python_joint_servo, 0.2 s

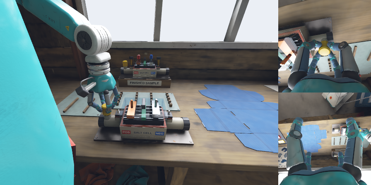R joints 112 17 -52 63 101 -116 -14, 417 30 472, 0 0 -100, 0 100 0, 126, tips 0 -73 123, 72 0 123, 0 72 123, -72 0 123. L joints 30 99 -64 140 -113 61 -128, 236 400 89, 1 1 -100, -100 10 -1, 24, tips 0 18 123, 19 0 122, 0 -19 123, -18 0 123. Torso joints 503. Base. Head 53 28. Camera 131 73 319, 54 70 -47, 79 -61 0
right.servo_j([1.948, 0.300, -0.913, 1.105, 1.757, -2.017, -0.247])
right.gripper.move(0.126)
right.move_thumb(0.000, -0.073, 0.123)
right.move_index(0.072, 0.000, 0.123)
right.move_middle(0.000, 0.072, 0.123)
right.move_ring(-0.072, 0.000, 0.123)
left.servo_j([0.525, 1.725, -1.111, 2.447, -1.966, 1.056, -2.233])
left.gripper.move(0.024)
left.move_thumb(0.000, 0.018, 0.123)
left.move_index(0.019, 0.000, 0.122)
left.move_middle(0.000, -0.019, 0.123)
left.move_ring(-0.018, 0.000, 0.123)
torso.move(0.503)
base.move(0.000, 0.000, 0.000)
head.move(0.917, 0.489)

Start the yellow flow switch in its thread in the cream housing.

right.servo_j([1.947, 0.300, -0.913, 1.106, 1.757, -2.017, -0.246])
left.servo_j([0.541, 1.720, -1.125, 2.447, -1.966, 1.063, -2.681])
left.gripper.move(0.009)
left.move_thumb(0.000, 0.010, 0.119)
left.move_index(0.008, 0.000, 0.117)
left.move_middle(0.001, -0.007, 0.117)
left.move_ring(-0.007, 0.000, 0.118)
